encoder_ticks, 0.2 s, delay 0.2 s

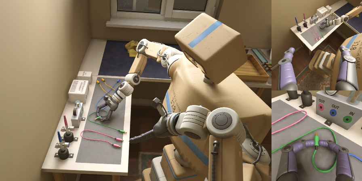R joints 24 76 -77 115 16 -20 154, 397 -352 3, 75 27 -60, 34 -94 0, 7, tips 0 -13 129, 0 11 130. L joints 109 41 -41 141 -78 26 -114, 269 87 388, 24 -66 -71, -85 -50 18, 126, tips 0 75 146, 0 -74 147. Torso joints 483. Base. Camera 471 553 945, -24 -74 -63, -96 26 6
2319,2917,1169,3357,2231,1816,3802,7,0,-13,129,0,11,130,3287,2514,1578,3657,1159,2343,746,126,0,75,146,0,-74,147,483,0,0,2048

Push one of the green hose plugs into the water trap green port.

2312,2900,1192,3430,2287,1615,3842,0,0,-2,122,0,-9,117,3288,2513,1578,3658,1159,2343,747,126,0,75,146,0,-74,147,483,0,0,2048
